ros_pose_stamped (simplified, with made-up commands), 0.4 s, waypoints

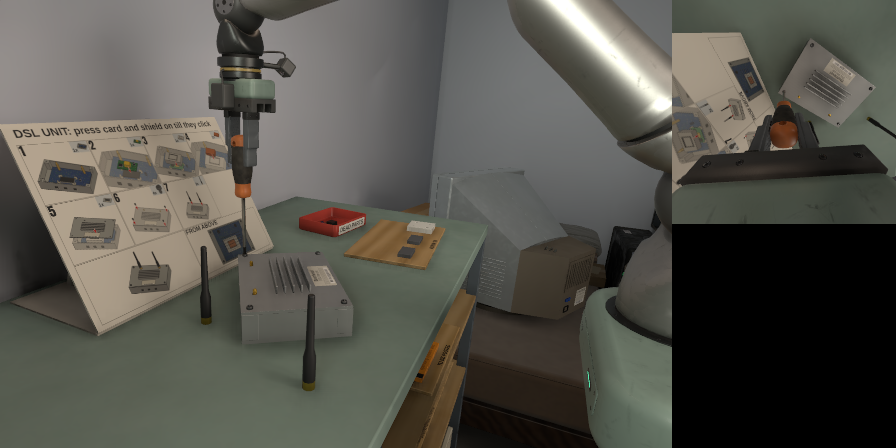R 671 49 217, 0 0 -100, -96 28 0, 31. Base. Camera 228 651 322, 39 -88 -28, -91 -42 4
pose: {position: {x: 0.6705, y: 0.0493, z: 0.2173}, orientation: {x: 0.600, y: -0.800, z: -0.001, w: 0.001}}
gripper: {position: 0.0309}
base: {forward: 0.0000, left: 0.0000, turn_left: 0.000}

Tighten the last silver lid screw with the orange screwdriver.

pose: {position: {x: 0.6709, y: 0.0499, z: 0.2253}, orientation: {x: 0.515, y: -0.857, z: 0.001, w: -0.002}}
gripper: {position: 0.0218}
